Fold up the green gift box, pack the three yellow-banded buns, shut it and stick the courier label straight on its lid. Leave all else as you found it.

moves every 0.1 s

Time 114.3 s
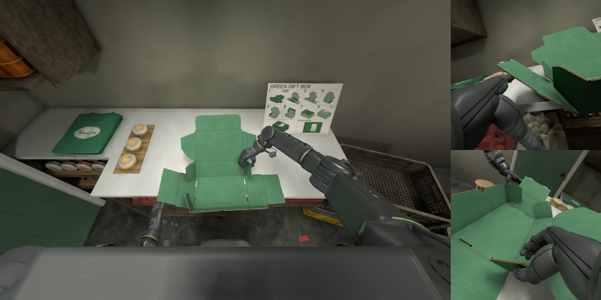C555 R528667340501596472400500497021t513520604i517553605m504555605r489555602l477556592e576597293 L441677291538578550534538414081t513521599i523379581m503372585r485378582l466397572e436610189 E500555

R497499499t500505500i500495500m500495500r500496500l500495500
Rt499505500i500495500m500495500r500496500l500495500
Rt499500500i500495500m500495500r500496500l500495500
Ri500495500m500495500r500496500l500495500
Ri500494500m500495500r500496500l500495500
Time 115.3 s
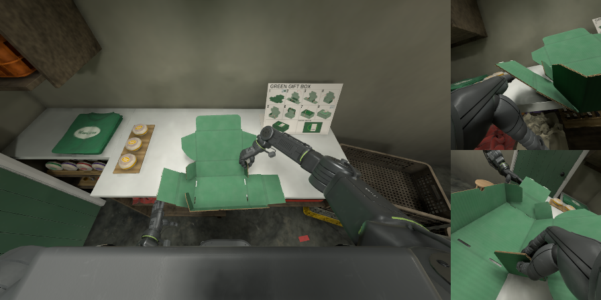C555 R527667340501596472400500497000t513531603i517541604m503542604r489543603l476544592e575597293 L441677291538578550534538414081t513521599i523379581m503372585r485378582l466397572e436610189 E500555

Ri498478486m501489494r502492496l501496499
Rt506537475i497474484m502488493r502493496
Rm502489494r500495497
Ri497473483r500497498
hold
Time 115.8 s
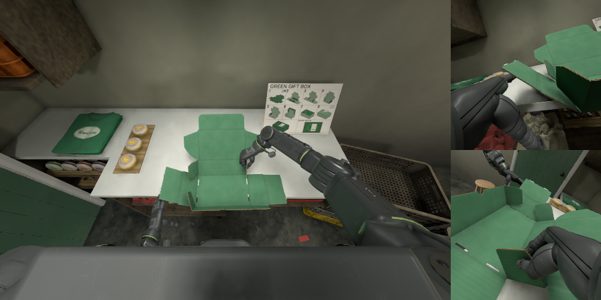C555 R527667340501596471400500497000t515532603i518542605m503540604r490539601l477540591e575597293 L441677291538578550534538414081t513521599i523379581m503372585r485378582l466397572e436610189 E500555

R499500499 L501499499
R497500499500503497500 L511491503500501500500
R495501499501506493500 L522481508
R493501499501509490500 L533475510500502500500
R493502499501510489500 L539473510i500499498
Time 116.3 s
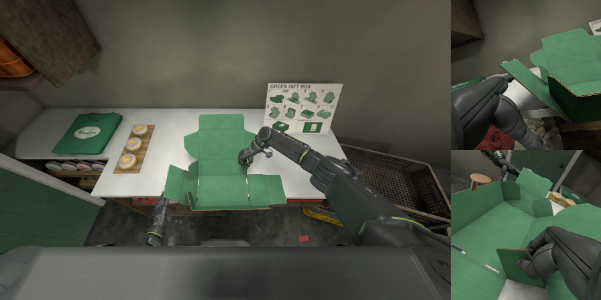C555 R526668340506596472400507503000t515532603i518542605m503540604r490539601l477540591e576597293 L448672293539578549533538413081t513521599i523379581m503372585r485378582l466397572e435609188 E500555

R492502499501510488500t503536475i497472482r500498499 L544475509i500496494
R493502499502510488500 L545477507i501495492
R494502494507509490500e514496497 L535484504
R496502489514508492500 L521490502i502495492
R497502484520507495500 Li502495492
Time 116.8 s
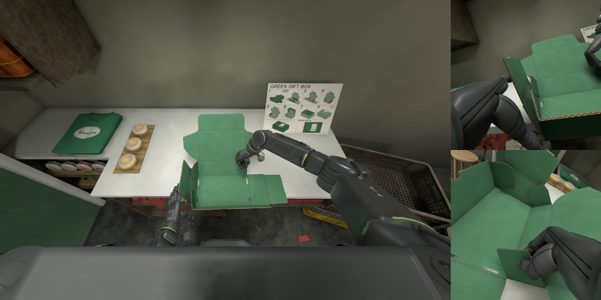C555 R524668339516596476403520516000t514532603i518542605m503540604r489539601l477540591e580595292 L461665295539578549533538413081t513521599i523376576m503372585r485378582l466397572e438609188 E500555

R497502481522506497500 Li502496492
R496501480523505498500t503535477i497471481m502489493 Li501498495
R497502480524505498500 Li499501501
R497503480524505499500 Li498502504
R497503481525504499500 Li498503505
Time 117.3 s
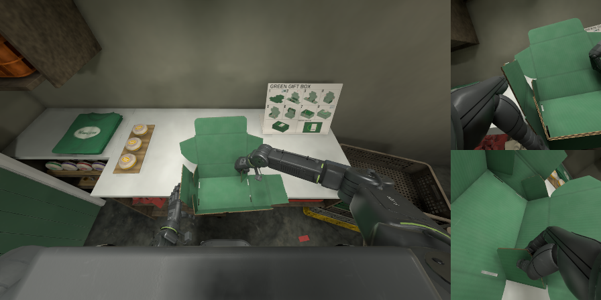C555 R523669333521597508406517531000t514533603i517542605m503540604r489539601l477540591e591597284 L462665296539578549533538413081t513521599i523375575m503372585r485378582l466397572e437609188 E500555

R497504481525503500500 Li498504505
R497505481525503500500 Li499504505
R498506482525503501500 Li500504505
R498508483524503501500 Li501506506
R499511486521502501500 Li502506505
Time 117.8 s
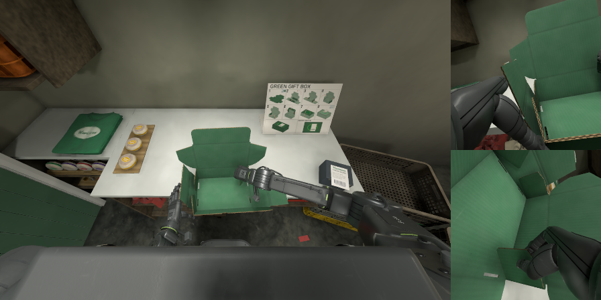C555 R522671327521590539408505539000t514533603i517542605m503540604r489539601l477540591e595605270 L462665296539578549532538413081t513521599i522382584m503372585r485378582l466397572e437609188 E500555

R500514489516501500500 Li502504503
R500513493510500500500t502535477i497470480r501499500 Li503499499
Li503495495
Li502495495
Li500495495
